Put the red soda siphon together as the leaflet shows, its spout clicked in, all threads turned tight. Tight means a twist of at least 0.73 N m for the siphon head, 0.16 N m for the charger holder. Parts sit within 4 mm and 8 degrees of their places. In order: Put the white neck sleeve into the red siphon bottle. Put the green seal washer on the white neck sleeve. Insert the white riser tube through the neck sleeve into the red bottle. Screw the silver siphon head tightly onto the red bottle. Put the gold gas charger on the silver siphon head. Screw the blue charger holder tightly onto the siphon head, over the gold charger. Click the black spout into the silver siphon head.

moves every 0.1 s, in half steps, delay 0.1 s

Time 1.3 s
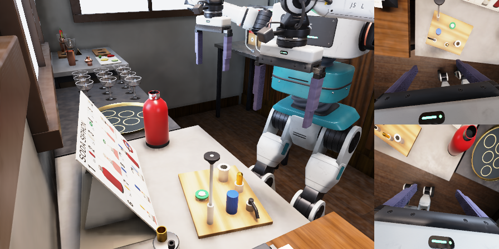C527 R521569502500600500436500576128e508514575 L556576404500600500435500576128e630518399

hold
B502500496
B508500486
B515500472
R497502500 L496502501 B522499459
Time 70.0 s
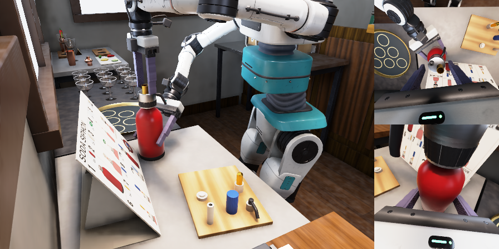C527 R461624460457559431415500553093e504564577 L464578465500600500571500430077e516508411

L500500500500392500500
L501500501500392500500
L501500501500390500500e501486504
L500500500500390500500
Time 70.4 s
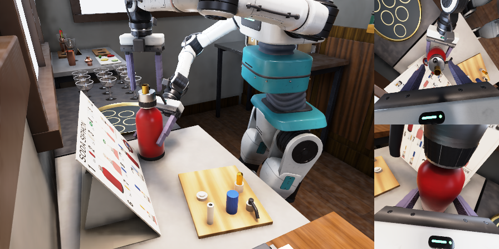C527 R461624460457559431415500553093e504564577 L464578465500600500600500506077e516506411

L500500500500392500500
L500516500500392500500e500496503
L500534500500394500500e498500504
L500544500500412500500e497508503
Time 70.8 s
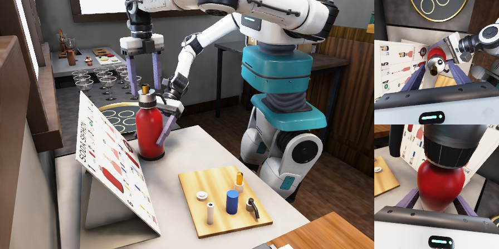C527 R461624460457559431415500553093e504564577 L464582465500600500563500577077e516505412

L501544499500436500500e496514501
L503530500500464500500e497510500
L501512501
L500500500500498500500
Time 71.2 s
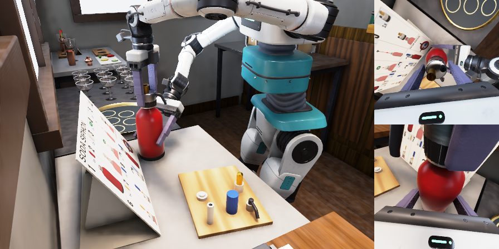C527 R461624460457559431415500553093e504564577 L464588465500600500536500593077e515507412

hold
L500500500500500500460
L500500500500500500460
L500500500500500500460
hold
L500498500500500500460
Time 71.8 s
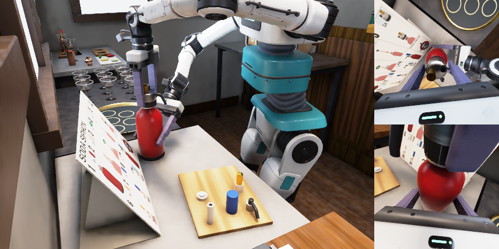C527 R461624460457559431415500553093e504564577 L464588465500600500536500593065e515507412

L501498501500500500490
L501498501500502500490
L500498500500518500490
L500498500500538500500
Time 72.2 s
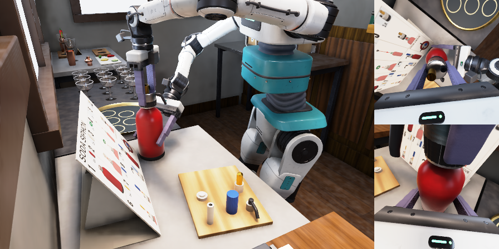C527 R461624460457559432415500553093e504564577 L464588465500600500538500592059e515507412

L500498500501556499500
L501498501500572500500e500506497
L501500501500584500500
L501500501501592499500e500506497
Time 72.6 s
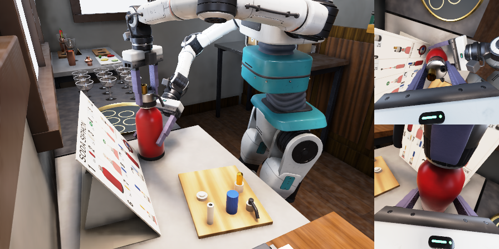C527 R461624460457559431415500553093e505564577 L464588465500600499576500565059e515509412

L500500500501596499500
L501500501501598499500
L501500501501598499500e502508496
L501500501501596499500
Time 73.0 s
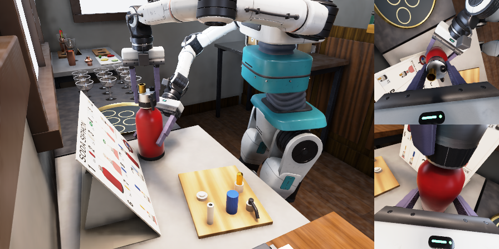C527 R461624460457559431415500553093e504564577 L464588465500600500600500497059e515511411

L501500501500596500500
L503500500500598500500e500506497
L503500500500598500500
L501500501499596499500
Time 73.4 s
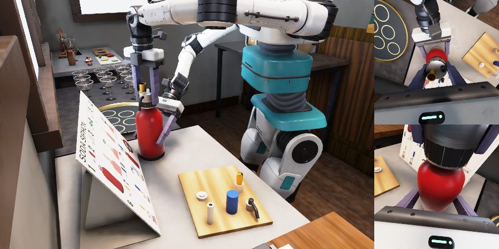C527 R461624460457559431415500553093e505564577 L464588465499600500572500430059e515512410

L501500501499596499500e500506500
L501500499499596499500
L501500499500590500500
L501498499499580499500e501500499
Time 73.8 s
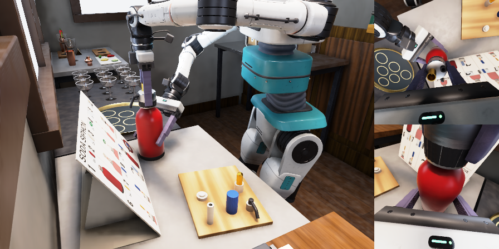C527 R460624461455559433417499555093e505565577 L464588465500600500511500401060e515514410

L503500500499566499500
L500500500500550500500
L500500500500534500500
L500500500500518500500
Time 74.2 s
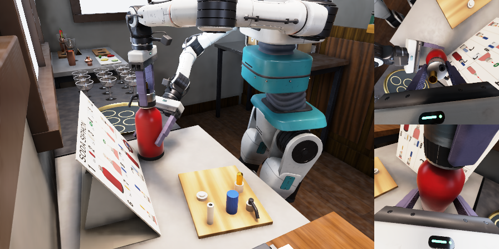C527 R460624461454559433417500556093e505565577 L464588465500600500471500404060e515515410

hold
hold
L500500500500506500514
hold
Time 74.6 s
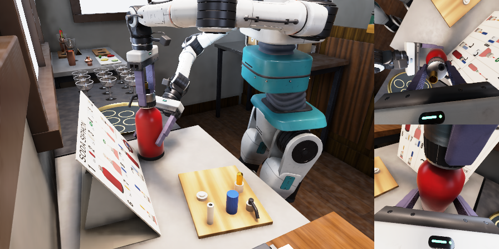C527 R460624461455559433417500555093e505565577 L464588465500600500468500405059e515515411

hold
hold
hold
hold
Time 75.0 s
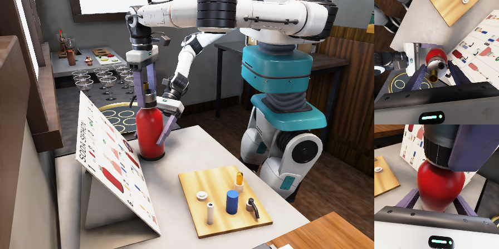C527 R461624460457559431415500553093e504564577 L464588465500600500466500406074e515515411

L500492500
L500474500
L500454500
L501436499e507466499
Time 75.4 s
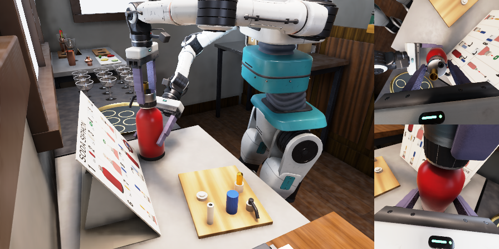C527 R461624460457559431415500553093e504564577 L464583465500600500466500406074e515512410

L504430499500496500500e508458500
L516442496500486500500e510468493
L536460491500478500500
L566476482500474500500
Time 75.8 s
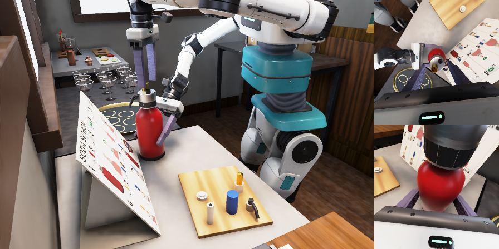C527 R461624460457559431415500553093e504564577 L468570464500600500475500403074e518505408

L589490471500470500500
L594504463500462500500e549492432
L590516456499458499500e553496434
L585528447500460497500e557510432
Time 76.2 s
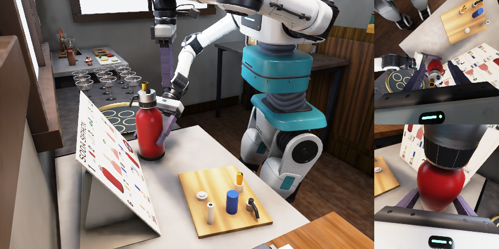C527 R461624460457559431415500553093e504564577 L488571457499600500502500400074e528504393

L579536441500464497500e561518434
L574542438500466497500e564520440
L570544437500470497500
L567546434499474499500
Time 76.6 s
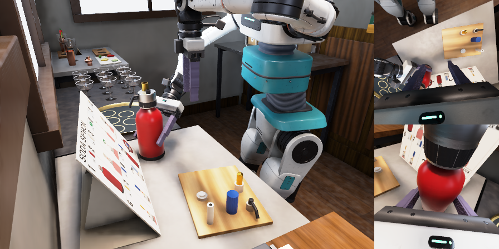C527 R461624460457559431415500553093e504564577 L504579443500600500528500404074e543508379

L564548434499476499500
L561548434500478500500
L561550434499478499500
L560552432499478499500
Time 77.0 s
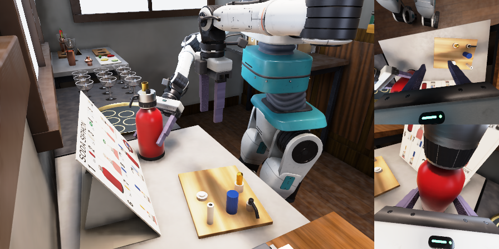C527 R461624460457559432415500553093e504564577 L518590429500600500545500411074e564517369

L558554434499476499500
L557556435500472500500
L554556441500468500500
L547558450499464499500
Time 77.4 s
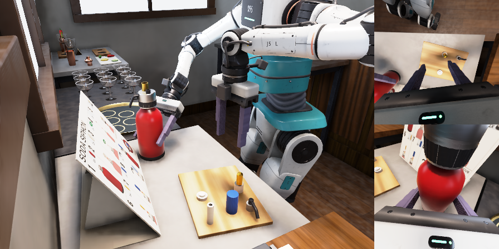C527 R461624460457559432415500553093e504564577 L531603415500600501563501422074e588524366

L532554464499464499500
L515540481500476500500
L504524493499488501500
L500510500
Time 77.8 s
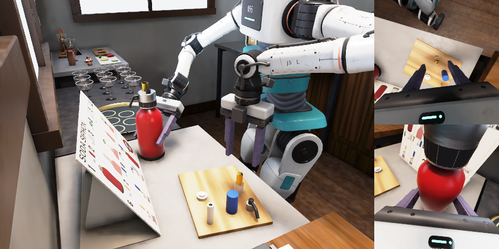C527 R461624460457559432415500553093e504564577 L536612410500600500577500436074e594525367

hold
L500500500
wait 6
L499500501
hold
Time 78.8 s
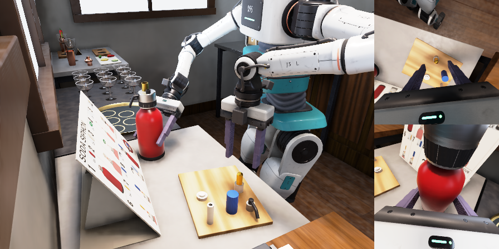C527 R461624460457559432415500553093e504564577 L536612410500600500577500436074e594525367

L499500501
hold
hold
L499514499501500499464
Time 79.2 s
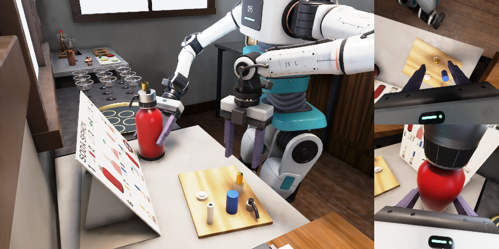C527 R461624460457559432415500553093e504564577 L535612410500600500577500436074e593525367

L499530499
L499540499
L499546501
L497544500
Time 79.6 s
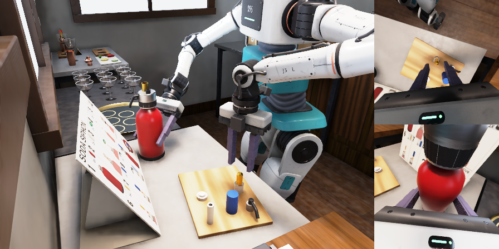C527 R461624460457559432415500553093e504564577 L535619410501600500577500436038e589526366

L500538500
L500528500
L500520500
hold
